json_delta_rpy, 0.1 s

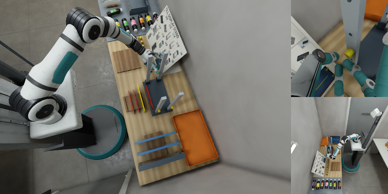R 679 207 150, 61 -61 -50, -62 2 -79, 14, tips 0 -15 146, 112 -36 130, 10 12 147, -10 11 146, -109 -36 132. Base. Camera 423 -253 1026, 11 29 -95, 96 -27 3

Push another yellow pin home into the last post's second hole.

{"arm": {"position": {"x": 0.2, "y": 0.7, "z": 0.3}, "thumb": {"thumb_x": 0.0, "thumb_y": -1.2, "thumb_z": -0.4}, "middle": {"middle_x": 0.9, "middle_y": 1.2, "middle_z": -0.1}, "ring": {"ring_x": -0.1, "ring_y": 1.0, "ring_z": 0.1}}}
